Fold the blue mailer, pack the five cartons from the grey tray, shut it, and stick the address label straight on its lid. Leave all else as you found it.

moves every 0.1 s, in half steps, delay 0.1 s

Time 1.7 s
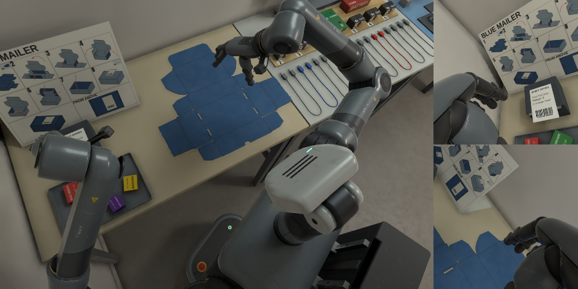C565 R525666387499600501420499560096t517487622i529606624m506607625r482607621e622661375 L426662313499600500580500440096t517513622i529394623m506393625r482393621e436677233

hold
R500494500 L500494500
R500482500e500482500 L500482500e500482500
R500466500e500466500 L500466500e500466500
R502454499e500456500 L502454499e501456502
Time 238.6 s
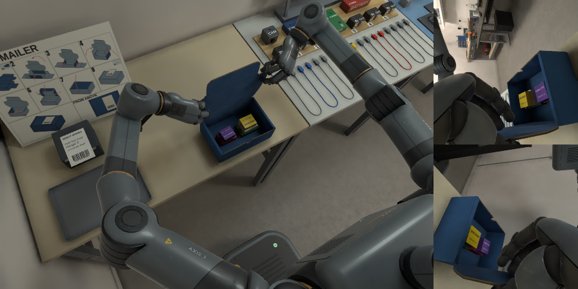C565 R554689404429571500502501400023t517527624i525566625m506567625r487540567e629658357 L496689368528570565409499540024t517473624i525433625m506434625r487460566e472632267

Ri500495500 Lt500501500i500505500m500505500
Ri499495500 L502500499i500505500m500505500
Ri499494500 Li500505500m500505500
Ri499494500 Li500505500m500505500
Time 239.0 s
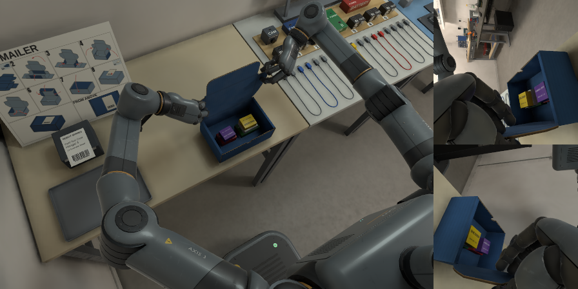C565 R554689404429571500502501400022t517525624i525560625m506567625r487540567e629658357 L496689368528570565409499540017t517473624i525439625m506440625r487460566e472632267

Ri499494500 Li499505500m500501500
Rt500505499i500498499m500498499 Li499506500
Rt501513497i500495498m500494498r500500498 Lt500494499i500502499m500503498
Rt500506500i500498500m500495500r500500499 Lt501487497i500504498m500507497r500500498
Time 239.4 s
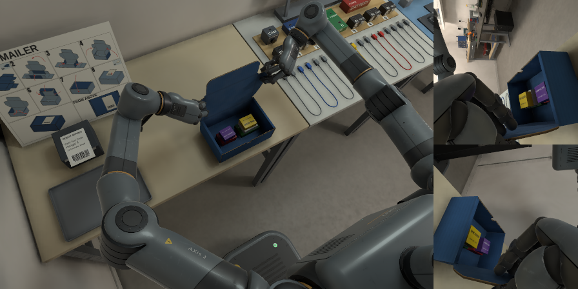C565 R554689404429571500502501400017t517526624i524553625m506566625r487540567e629658357 L497689368528570565409499541014t517474624i524446625m506442625r487460566e472632267

Rt500501500i500499500m500499500 Lt502481495i500506497m500510496r500500497
Rt500506499i500495498m500497499r500500498 Lt502483495i500506497m500511495r500500497
Rt502514495i499492496m500495497r500500497 Lt501486496i500506498m500513494r500500497
Rt501509497i500495497m500497498r500500497 Lm500513494r500500497
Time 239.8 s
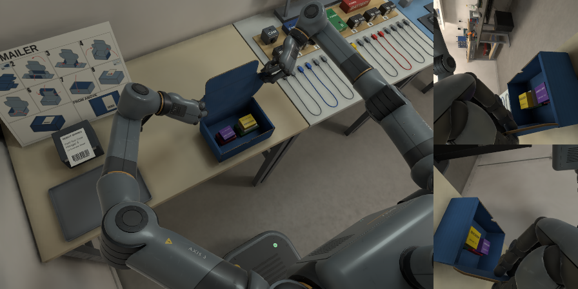C565 R554689404429571500502501400009t517532623i524551624m506563624r487540565e629658357 L497689368529570565409499541002t517465622i524450623m506444625r487460564e472632267

Rt501509498i499493498m500496499r500500497 Lm500513494r500500497
Ri499492498r500500497 Lt501485495i500506497m500513494r500500497
Rr500500497
R500500500500502500500t501511497i499490497m500497500r500500497 Lr500499498
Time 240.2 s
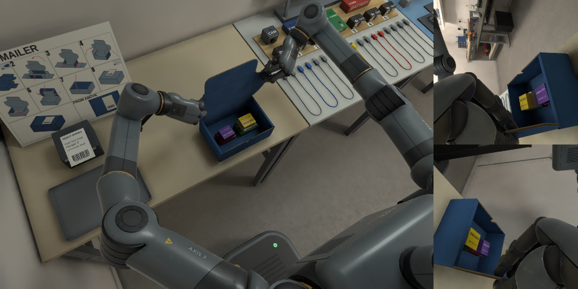C565 R554689404429571500502501400004t517535622i524550624m506559623r487540561e629658357 L497689368529570565409499541001t517466623i524451623m506446625r487460560e472632267

Rt501512496m500497499
Rt502513496i499489496m500496499r500501498
Li500506498r500499499
Rt502514496r500501499
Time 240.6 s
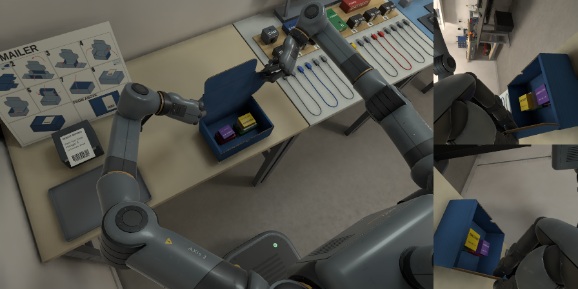C565 R554689404429571500501501400003t516535623i524549624m506558623r487541558e629658357 L497689368529570565409499541000t517466623i524452622m506447625r487459558e472632267

Rr500501499
Rt502515495i499490496r500501499
Rr500501499
Rt502516495i499489496
Ri499489495
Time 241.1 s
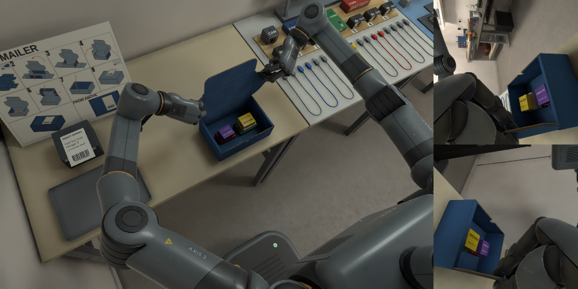C565 R554689404429571500501501400002t516535623i524549624m506557623r486543556e629658357 L497689368529570565409499541000t517466623i524452623m506447625r487458557e472632267

R499502498500502500500t503516494i499488495 L500500500500496500500
R502502491500514500500t503516494m500496498 L505500495500486500500
R504504482500528500500 L511502489500474500500
R506504478500536500500 L514502484500468500500
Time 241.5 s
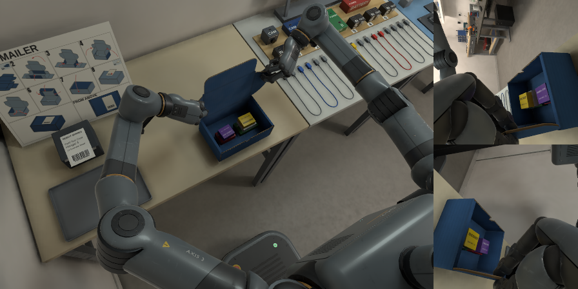C565 R555689403430571505494501400001t516535623i524549624m506557623r486543556e632660356 L497689368524570567406499534000t517466623i524452623m506447625r487458557e471631265

R506504476500538500500 L517502485500466500500
R504504476501538502500e562546467 L520500489500466500500
R502504475501536502500 L520500490500468500500
R499502473500536500500 L523500492500468500500
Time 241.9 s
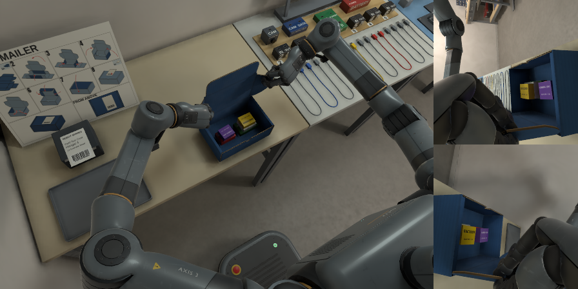C565 R556689399433571524467501406001t516535623i524548624m506556622r486543556e647670350 L500690365506570571400499510000t517466623i524452623m506447625r487458557e467629255

R497502472498536501500t503517494m500498500 L523498492502468499500
R496502470501536502500 L525498493502468499500
R494502471501536504500 L526500495502468501500
R493502473503534503500 L524502496505468503500
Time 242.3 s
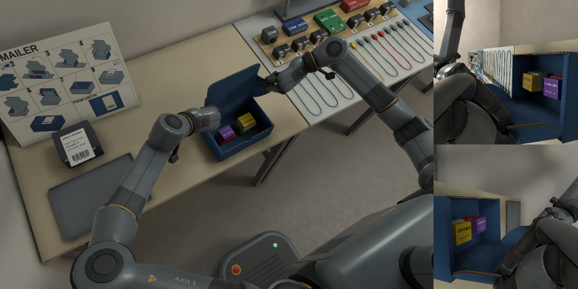C565 R556689394442570541443501418000t517535623i524548624m506555623r486543556e657675343 L504690363489570571401499486000t517466623i524452623m506449624r487458557e466626249

R493502473503534503500 L524502498504468501500
R491502473503536503500 L524502498504468501500t501484495i499507497m500507496r500499499
R491502475503536503500m500497498 L525502500504468501500
R489504476503534505500e521506484 L523502500504470501500
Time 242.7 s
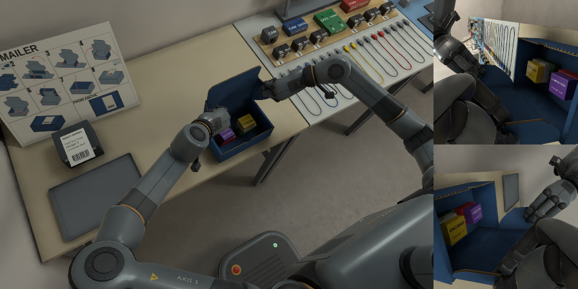C565 R554690389454568557423501436000t517535623i524548624m506555623r486543556e665677338 L508690363471567568408499462000t517465623i524451623m506450623r486457557e467622249

R489504476503534505500e513506486 L523504500505470503500e512480530
R487504476503534505500m500499499 L522506498507472502500e510490528
R487506476503532505500 L521510494507474504500e508500529
R495514474508524508500 L522518488510482506500i499509496m500505497e504518522
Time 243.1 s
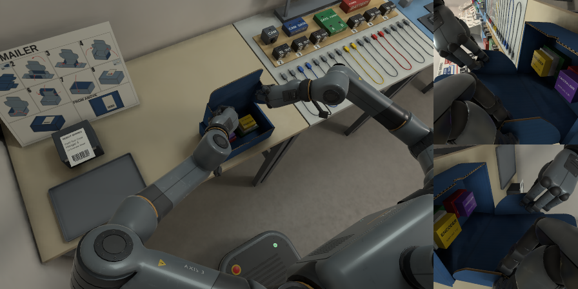C565 R553691385467565569409499458000t517535623i524548624m506553621r486543556e668678335 L512691362456564563418501442000t517465623i524451624m506451623r486457556e469617254

R505520472513516509500 L521526480515490508500e497532511
R512528468517508510500 L520532474517496510500
R514534467520502511500 L518536474517500510500
R515540469522500511500 L516542473517502510500
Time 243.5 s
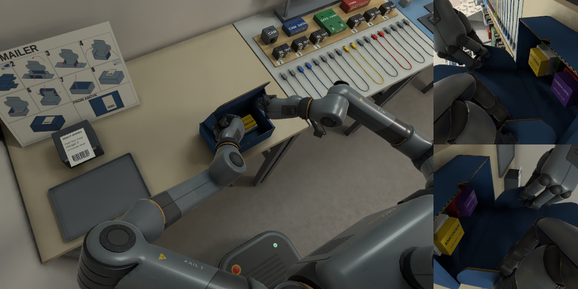C565 R554695380471555578406496467000t517535623i524548624m506553621r486543556e672682328 L516695358447553566423503436000t517465623i524451624m506451623r486457556e469623257

R514538474519500509500 L515540477517502510500
R508526483512500507500 L509528487510502508500i499510495m500504499
R502510493 L503514495
Re503492505
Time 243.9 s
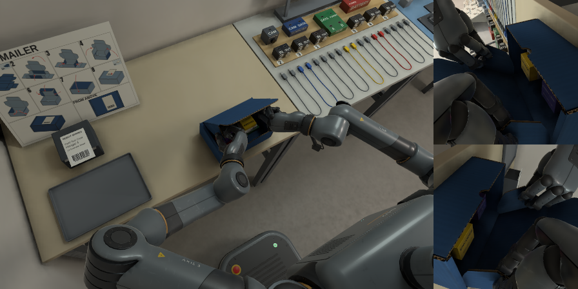C565 R557700376467543584406494467000t517535623i524548624m506553621r486543556e678686317 L518700354445543572422505437000t516466623i524451623m506451623r486457556e468632257

R499502498
hold
Lt502488496i499507497m500502499
Lt501496499i500502499m500501500
Lt500501500i500499500m500499500
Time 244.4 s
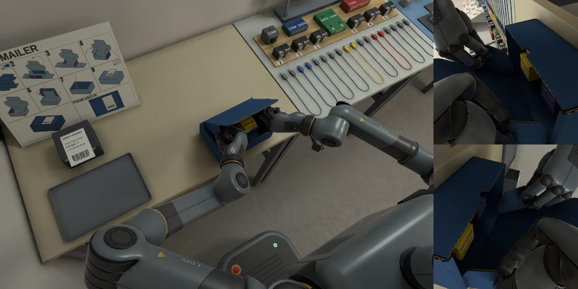C565 R557701375467543584406493467000t517535623i524548624m506553621r486543556e678685318 L518701354445543572422505437000t516466623i524451623m506451623r486457556e468632257

Lt500501500i500499500m500499500
Lt500501500i500498500m500498500
Lt501501500i500497500m500497500
Rt501516495 Lt501504499i501492500m500492500r500501502
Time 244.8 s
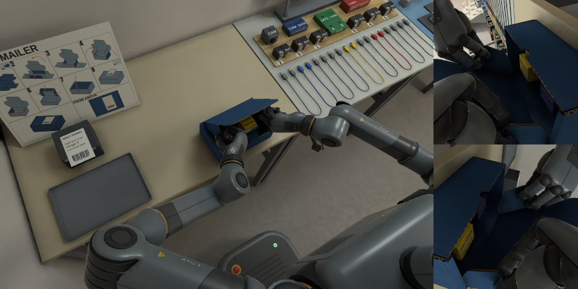C565 R557701375467543584406493467000t517535623i524548624m506553621r486543556e678685318 L518701354445543571422505437003t516469623i524450623m506450623r486457556e468632257

Lt501510500i501485501m500484501r500501505
Lt502517499i502480501m500481501r500501505
Lt502516499i501484501m500484501r500501505
Lt501510500r500501505
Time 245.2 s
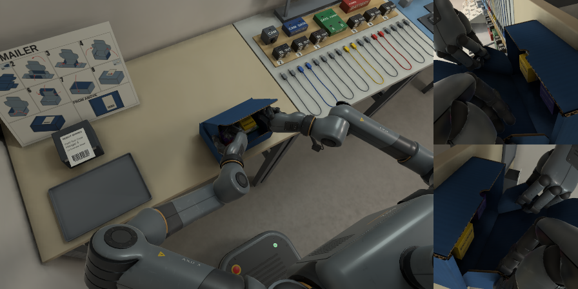C565 R557700375467543584406493467000t516535623i524548624m506553621r486543556e678685318 L518701354445543571422505437030t516480623i525434624m506434624r487458561e468632257

Lt500499501r500501504
Lt499494501r500501503
Lt499492500
hold
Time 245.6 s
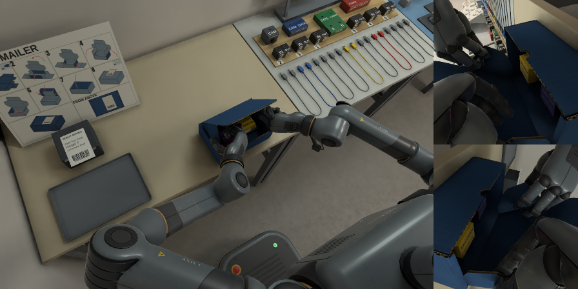C565 R557700375467543584406494467000t516535623i524548624m506553621r486543556e678685318 L518701354445543571422505437044t517486623i526426625m506425625r487460566e468632257

hold
Lt500499500
Rt503516494i499488495 L503496495
L505492488
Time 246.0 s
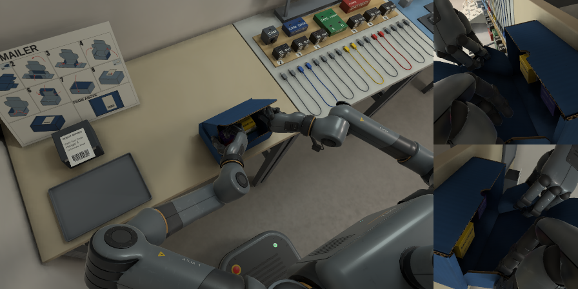C565 R557700375467543584406494467000t516535623i524548624m506553621r486543556e678685318 L518701354445543571422504437040t517481623i526426625m506425625r487460566e468632257

L511488480
L518486474
L523482469e496488493
L524478467501500498500e498486492
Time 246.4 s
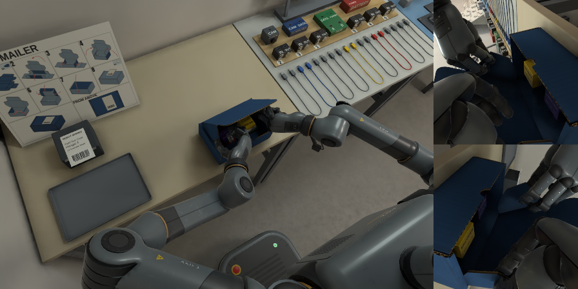C565 R557700375467543584406494467000t516535623i524548624m506553621r486543556e678685318 L521698349445543571422505437040t517482623i526426625m506425625r487460566e467631255

L525478470505498486500
L524478475509496473500
L521478478512496466500
L518480481512496466500
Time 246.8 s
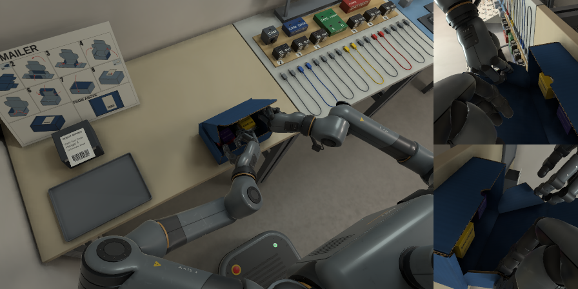C565 R557701375467543584406494467000t516535623i524548624m506553621r486543556e678686318 L527694343450547573425518437040t517481623i526426625m506425625r487460566e467631252

L516478483510496466500
L511478487509496464500e493504475
L509480487507498465500
L506480490507498465500
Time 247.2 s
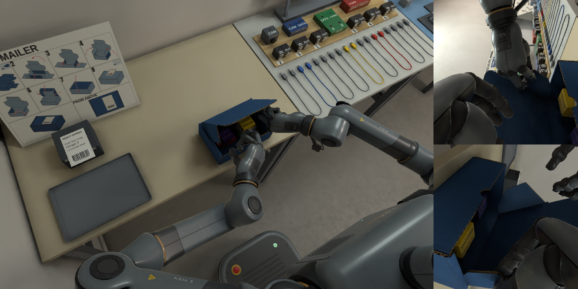C565 R557700375467543584406494467000t516535623i524548624m506553621r486543556e678685318 L530689339462553575434542437040t517481623i526426625m506425625r487460566e465633245

L502480491505496465500
L500478494505496464500
L499478496505496464500
Rt504515495m500499500 L498480499503496466500
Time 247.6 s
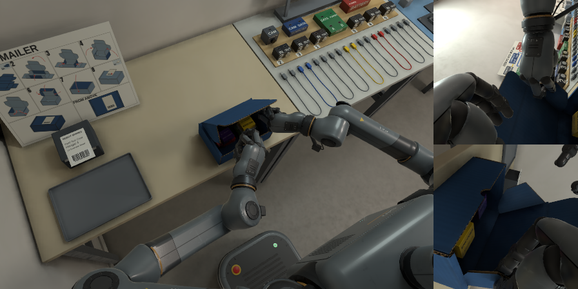C565 R557701375467543584406494467000t516535623i524548624m506553621r486543556e678685318 L532685338475559577450560438040t517481623i526426625m506425625r487460566e465634239

L496480499503496464500e499494482
L494480502501496465500e500492484
L493480504501496465500e502496485
L491482505501494465500e500498485
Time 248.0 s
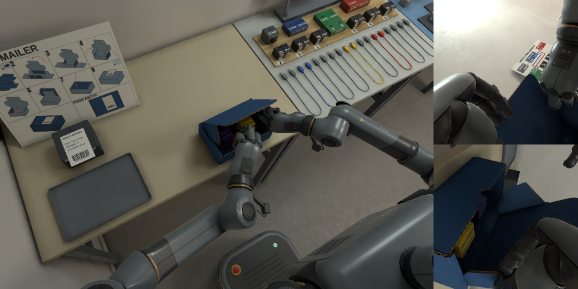C565 R557701375467543584406494467000t517535623i524548624m506553621r486543556e678685318 L531680338489562577469572438040t517481623i526426625m506425625r487460566e464633235

L489480507501494465500e501498487
L489482507499494465500e499494488
L490482509497492466500
L490482511497492466500
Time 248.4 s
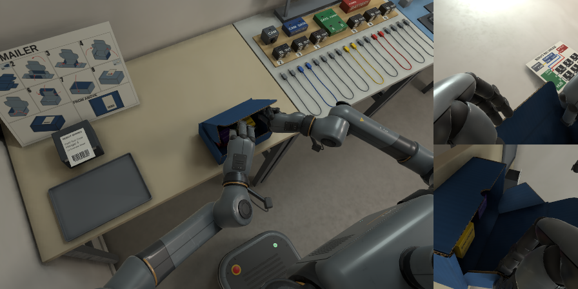C565 R557701375467543584406494467000t517535623i524548624m506553621r486543556e678685318 L529676339503563577492577437040t517481623i526426625m506425625r487460566e464632232

L489484513499492465500
L487486514497492466500
L489486513497490466500
L490486515497490466500
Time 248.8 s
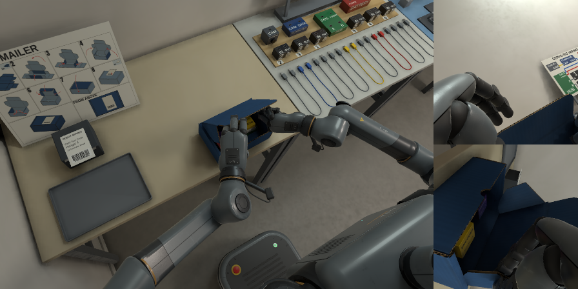C565 R557701375467543584406494467000t517535623i524548624m506553621r486543556e678686318 L528673342515563576517575435040t517481623i526426625m506425625r487460566e464633231

L492484517495490466500
L492486517496490470500
L494492510497494482500
hold
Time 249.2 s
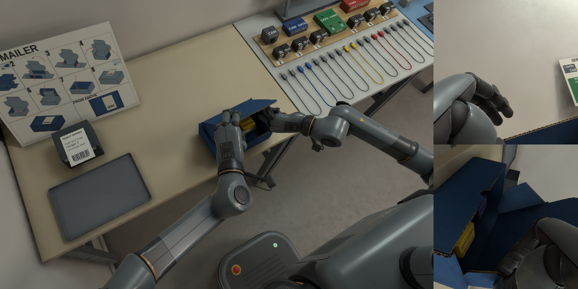C565 R557701375467543584406494467000t517535623i524548624m506553621r486543556e678686318 L526670345524560576538566436040t517481623i526426625m506425625r487460566e464634232

L500500500499498498500
hold
hold
L501512510505502503500t500498500i500502500m500503500e498506515
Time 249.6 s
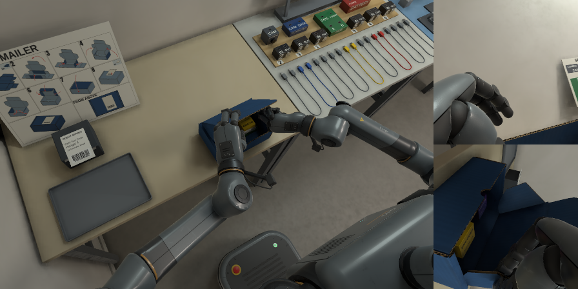C565 R557701375467543584406494467000t517535623i524548624m506553621r486543556e678686318 L526670345525560576540565436040t517481623i526426625m506425625r487460566e464634232

L500524523507502504500t500495500i500505500m500505500
L503526526m500505500
L506520523t500496500i500505500m500505500
L505514517t500497500i500505500m500505500
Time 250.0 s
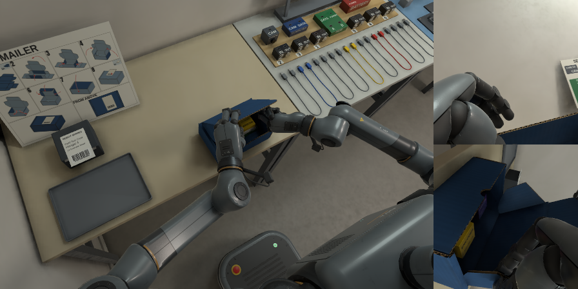C565 R557701375467543584406494467000t517535623i524548624m506553621r486543556e678686318 L527674349524558578538568437031t517477623i526430625m506430625r487460566e464637236

L503508512t500497500i500505500m500505500
Lt500496500i500505500m500505500
Lt500496500i500505500m500505500
L500500500t500496500i500505500m500505500
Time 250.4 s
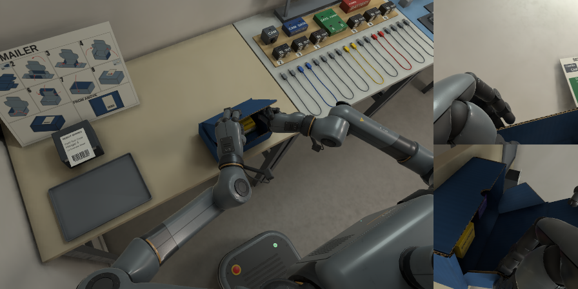C565 R557701375467543584406494467000t517535623i524548624m506553621r486543556e678686318 L527675351524558578538568437020t517473623i525437625m506437625r487460566e465639240

Lt500496500i500505500m500505500
Lt500496500i500505500m500505500
Lt500496500i500505500m500505500
Lt500496500i499505500m500506500
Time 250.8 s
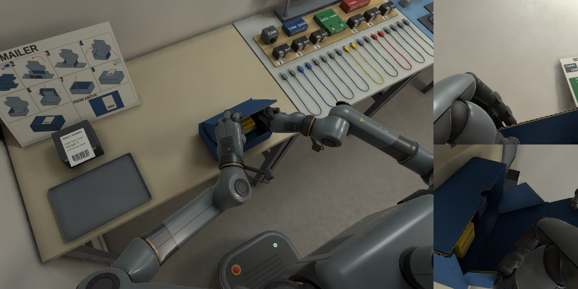C565 R557701375467543584406494467000t517535623i524548624m506553621r486543556e678686318 L527675351524558578538568437009t517469623i524443625m506443625r487460566e465639240

Lt500496500i499505500m500505500
Lt500495500
Lt500495500m500500499
Lt501495498i500505498m500504498
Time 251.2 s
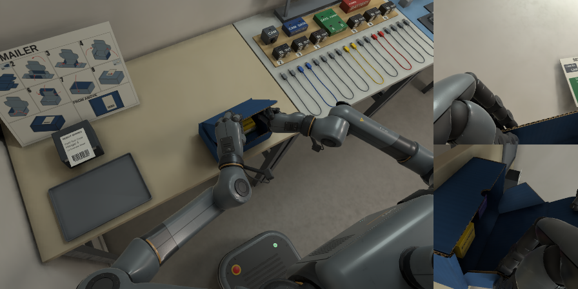C565 R557701375467543584406494467000t517535623i524548624m506553621r486543556e678686318 L527675351524558578538568437000t517464624i524447625m506447625r487460566e465639240

Lt502482492i499511495m500511494r500500498
Lt504471486i499517492m500516491r500500497
Lt505467483i499518491m500517490r500500497
Rt501508498i499494498 Lt505468484r500500497
Rt500499500i500501500 Lr500500497
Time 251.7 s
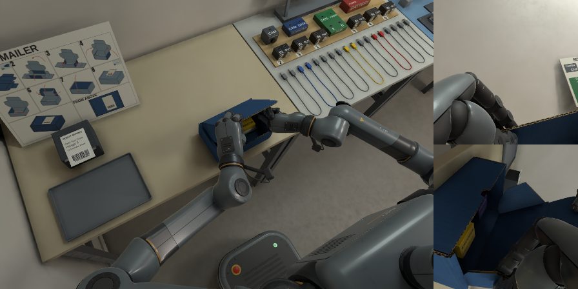C565 R557701375467543584406494467000t517535623i524548624m506553621r486543556e678686318 L527675351524558578538568437000t517462623i524449624m506449624r487460564e465639240

Rm500501500 Lr500500497
Rt500499500i500502501m500502500 Lr500500497
Rt500499500i500503501m500503500
Rt501498500i500504501m500504500 Lr500499498
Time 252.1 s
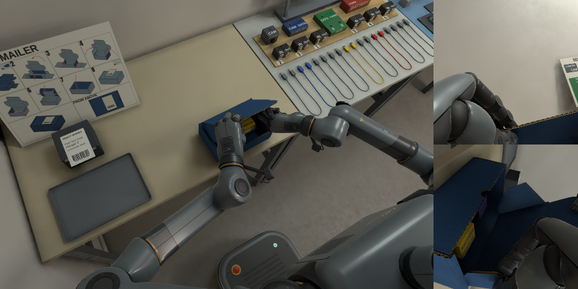C565 R557701375467543584406494467002t516533623i524549624m506554621r486543556e678686318 L527675351524558578538568437000t517462623i524449624m506449624r487460560e465639240

Rt501492500i501514500m500511502r500499504
Rt500487500i502524499m500517503r500499505
Rt500485500i502524498m500518502r500500506 Lr500499499
Rt500491500i501515499m500511501r500499505
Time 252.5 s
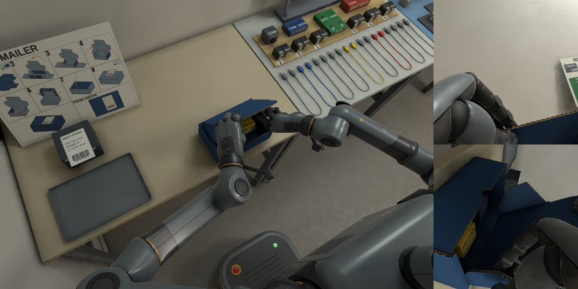C565 R557701375468543584406494467022t517525623i525562625m506566623r487542559e678686318 L527675351524558578538568437000t517462623i524449624m506449624r487459558e465639240

Rt500497500i500505500m500504501r500499505
Lr500499499
Rr500499502
hold
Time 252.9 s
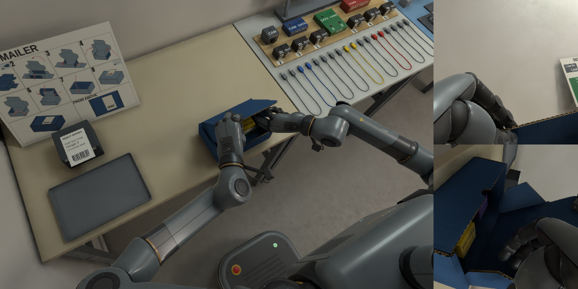C565 R557701375467543584406494467043t517517623i526576624m506576625r487540566e678686318 L527675351524558578538568437000t517462623i524449624m506449624r486457557e465639240

R501498498
R506494490
R510490483
R512488474
R512482468
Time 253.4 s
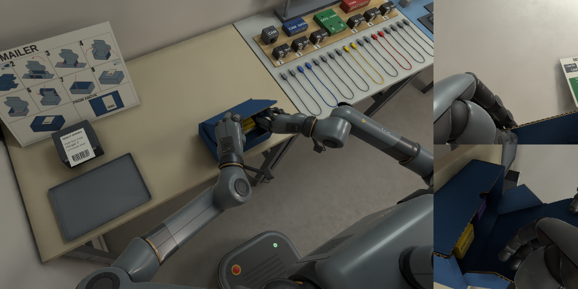C565 R558700373467543584406494467043t517517623i526576624m506576625r487540566e679685316 L527675351524558578538568437000t517462623i524449624m506449624r486457557e465639240

R513480463
R516478459
R517476454e520494474
R530478482493500496500e529470499
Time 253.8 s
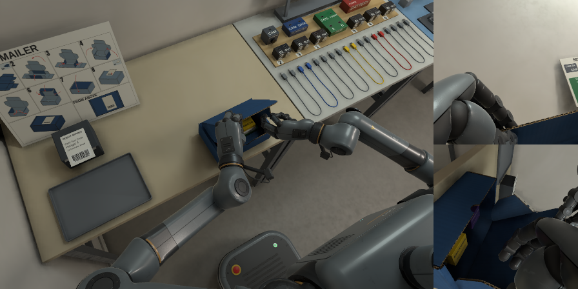C565 R561696366467543584406494467043t517517623i526576624m506576625r487540566e682686310 L527675351524558578538568437000t517462623i524449624m506449624r486457557e465639240

R552486534480500489500e541432537
R562484570469500485500
R560476583467500484500
R545466581465502485500 L501502502
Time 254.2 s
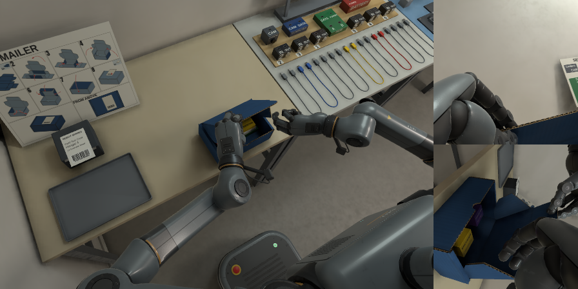C565 R571692369471556578406496467042t517517623i526576624m506576625r487540566e690674316 L527675351524558578538568438000t517462623i524449624m506449624r486457557e465639239

R526460576465502485500
R503456572465500487500
R477458568466498488500
R449468565466496490500
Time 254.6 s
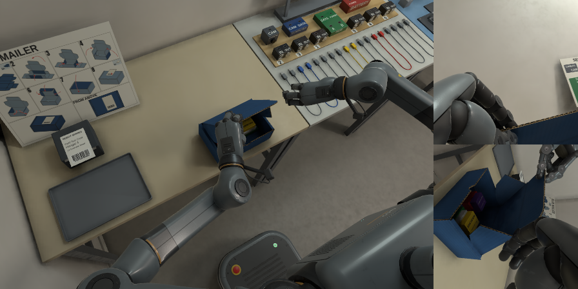C565 R577685385478577560405498468042t517517623i526576624m506576625r487540566e686663330 L527675351524558578538568438000t517462623i524449624m506449624r486457557e465639240

R425480561469496492500
R410502543473496491500
R406528519475496490500
R407546502474496488500
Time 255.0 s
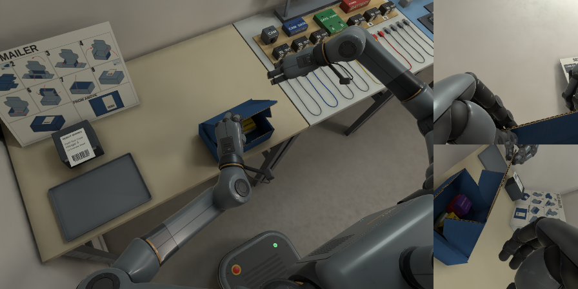C565 R563681396483591539406497465042t517517623i526576624m506576625r487540566e664662348 L527675351524558578538568437000t517462623i524449624m506449624r486457557e465639239

R410550495474494488500
R411550491474496488500
R411552486472498487500
R414552480472498487500
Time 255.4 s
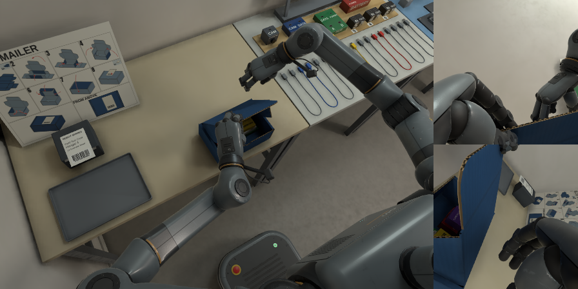C565 R543692395491598518407498462042t517517623i526576624m506576625r487540566e641663354 L527675351524558578538568438000t517462623i524449624m506449624r486457557e465639239

R415552475474500488500
R416554473477502490500
R418554472480504493500
R438542477486504495500
